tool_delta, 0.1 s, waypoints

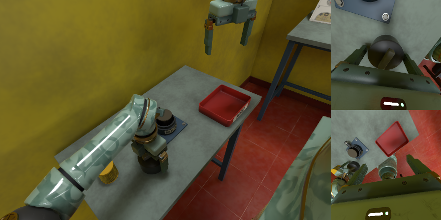R 160 267 518, 0 100 -1, 94 0 34, 110. L -85 522 304, 0 100 -1, 75 0 -66, 101. Camera 551, -6 71 70, 100 8 0

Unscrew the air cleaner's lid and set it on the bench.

R501500501499499499500 L500500501501500499509
